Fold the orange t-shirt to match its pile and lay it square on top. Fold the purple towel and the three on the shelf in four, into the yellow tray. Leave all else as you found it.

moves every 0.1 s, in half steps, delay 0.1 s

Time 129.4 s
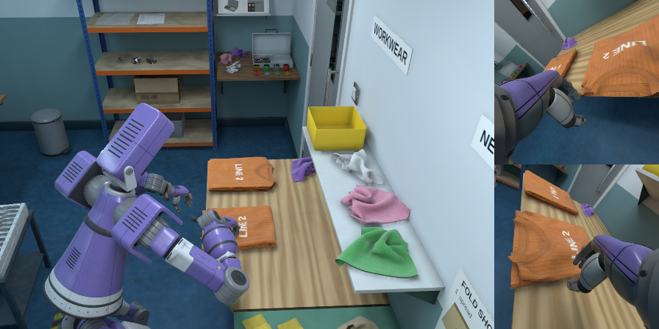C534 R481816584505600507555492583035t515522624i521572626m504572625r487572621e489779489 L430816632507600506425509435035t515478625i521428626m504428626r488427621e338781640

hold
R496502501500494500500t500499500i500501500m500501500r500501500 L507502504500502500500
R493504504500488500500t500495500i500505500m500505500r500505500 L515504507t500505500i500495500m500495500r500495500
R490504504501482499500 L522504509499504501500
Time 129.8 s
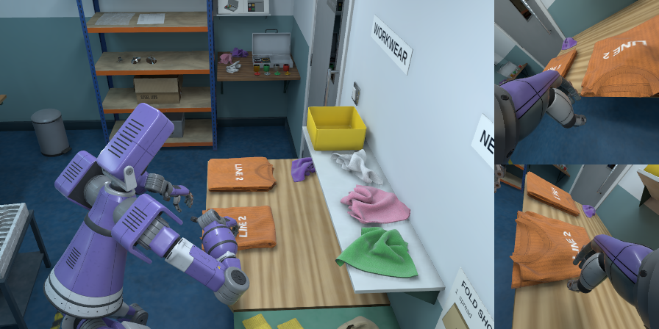C534 R480816584505600507553492584036t515521624i521573626m504573625r487573621e489779489 L431816633507600506424509435035t515478625i521428626m504428626r488427621e338781640

R489506505503478500500 L525504512499506501500
R486508505503474500500 L529506516499506501500
R484508507503474500500 L532508516499506501500
R483508508503470500500 L536508518499508501500
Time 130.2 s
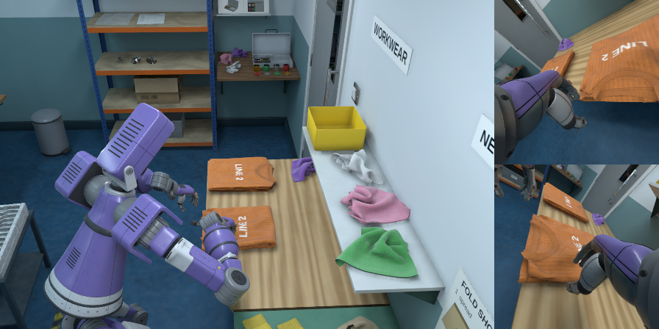C534 R478817585504600509539490592045t515517624i521577626m504577625r487577621e490778487 L437817636506600505422507438044t515483625i521423626m504423626r488423621e342782641

R481508509503468500500 L538508519500508503500
R481508509503466500500 L542508521498508504500
R480510511503464500500 L543508522497508503500
R480510511503464500500 L543510522499508501500
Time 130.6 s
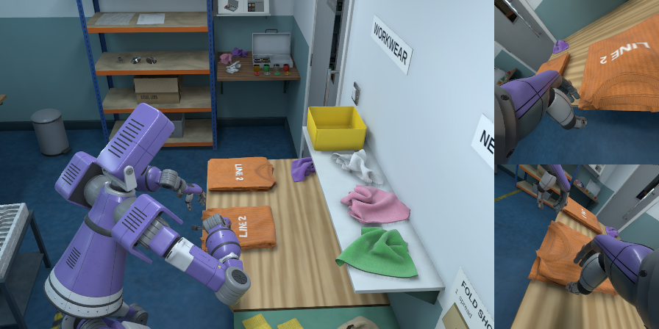C534 R473819587502599511516488598045t515517624i521577626m504577625r487577621e490776486 L445819640503600503418504442045t515483625i521423626m504423626r488423621e349782641

R480508511504464502500 L542510521499508501500
R481508509503464500500 L542508521499508501500
R481508509503466500500 L541508519499508501500e535492505
R481510509503468500500 L538508519499508501500
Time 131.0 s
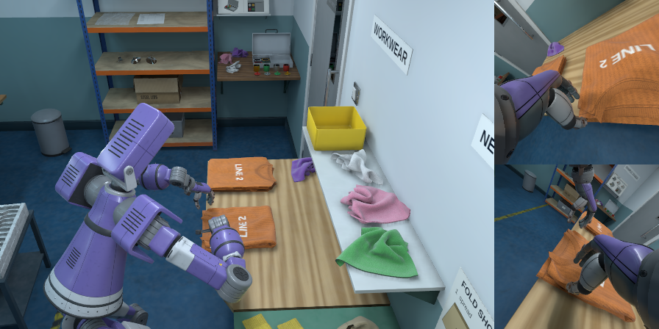C534 R469821590499599513490487599045t515517624i521577626m504577625r487577621e492774487 L454821644502600501415503447045t515483625i521423626m504423626r488423621e356782642

R483508508501472501500 L535508519499508501500
R486506508501474501500 L532506516499506501500
R486508505501476501500 L528506515499506501500
R489506505503480500500 L522504512
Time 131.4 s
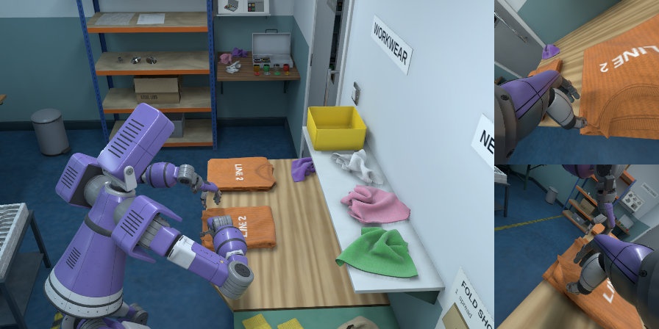C534 R466822591495599514471485595045t515517624i521577626m504577625r487577621e493773490 L461822647501600500412501452045t515483625i521423626m504423626r488423621e363781642

R490504504503484500500 L518504508500504500500
L511502503
R499500501 L503500503
hold
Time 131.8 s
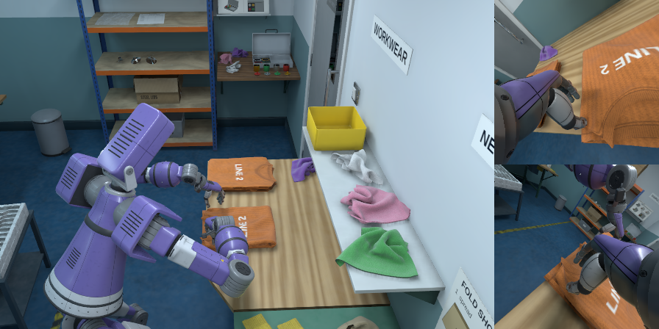C534 R464823592494599515462484591045t515517624i521577626m504577625r487577621e493773491 L464823649500600500411500454045t515483625i521423626m504423626r488423621e367781642

hold
L500500500
hold
hold
R499502499
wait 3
R501508499 L501508499
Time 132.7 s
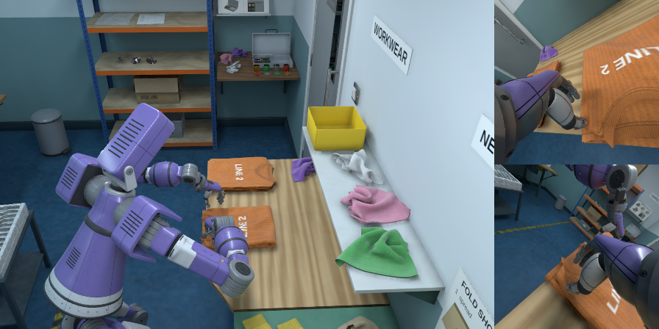C534 R464823592494599515463484591045t515517624i521577626m504577625r487577621e493774491 L464823649500600500411500454045t515483625i521423626m504423626r488423621e367781642

R500518497 L501518499
R500528497e499502501 L502528496
R500532497 L502532496
R503536497 L502536496
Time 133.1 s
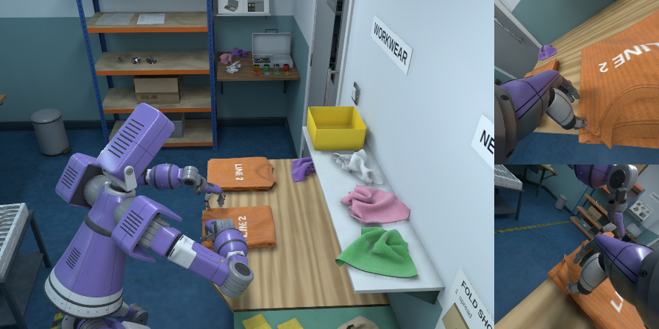C534 R464828591494599515462484591045t515517624i521577626m504577625r487577621e493774491 L464827648500600500411500454045t515483625i521423626m504423626r488423621e367782641

R502536496 L502534496
R502532496 L502530496
R503524497499500499500 L502524496
R501514499 L500514497
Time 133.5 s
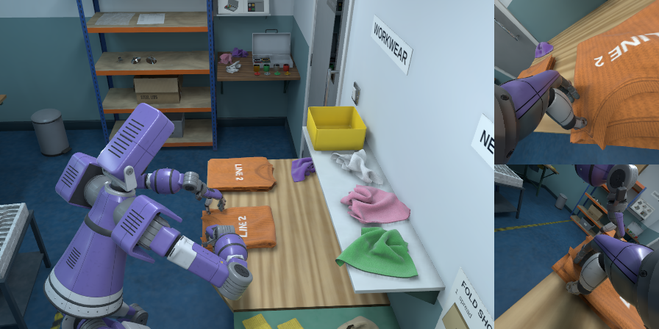C534 R465834591494599515463484591045t515517624i521577626m504577625r487577621e492776491 L465834648500600500411500454045t515483625i521423626m504423626r488423621e367785639

hold
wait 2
R499502501t500506500i500494500m500495500r500495500 Lt500493500i500505500m500505500r500505500
R498502504
Ri500494500m500495500r500495500 L501506499t500493500i500506500m500505500r500505500
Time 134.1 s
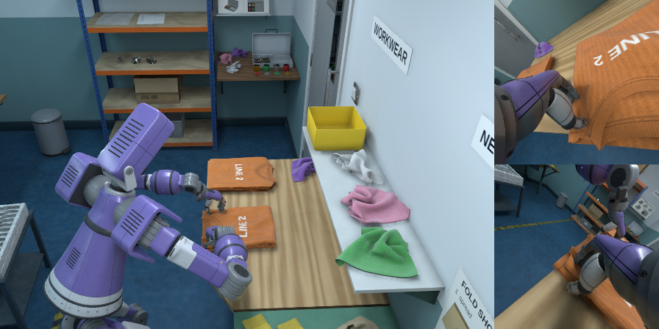C534 R465835591495599514462485591044t515518624i521576626m504576625r487576621e492777491 L465834648501600500411501454043t515482625i521424626m504424626r488424621e367785638

R500500503497500500500t500504500i500494500m500495500r500495500 Lt500495500i500506500m500506500r500505500
R500500503t500504500i500494500m500495500 Lt500495500i500506500m500506500r500505500
R498502504i500493499m500495500r500495500 Lt500495500i500507500m500506500r500505500
R498502504t500504500i500493499m500495500r500495500 L500506500t500494499i500507499m500506499r500505500
